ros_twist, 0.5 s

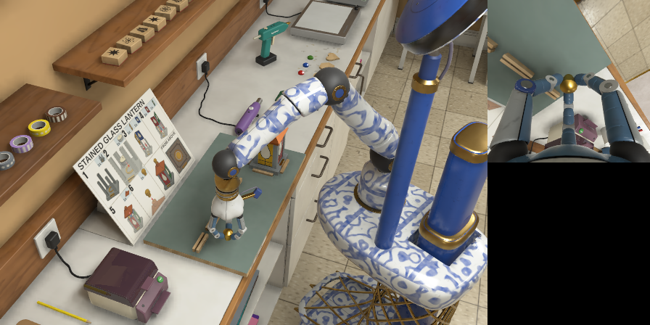R 248 467 96, 0 0 -100, -68 74 0, 22, tips 0 -19 146, 16 10 146, -17 9 146. Base. Camera -512 1144 1230, 54 -53 -65, -69 -72 0

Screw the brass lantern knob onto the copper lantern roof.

twist: {linear: {x: 0.109, y: -0.210, z: 0.096}, angular: {x: 0.00, y: 0.00, z: 0.45}}
gripper: {position: 0.007}
thumb: {thumb_x: 0.000, thumb_y: 0.006, thumb_z: -0.004}
index: {index_x: -0.006, index_y: -0.004, index_z: -0.004}
middle: {middle_x: 0.008, middle_y: -0.004, middle_z: -0.004}
cmd_vel: {linear: {x: 0.000, y: 0.000}, angular: {z: 0.000}}
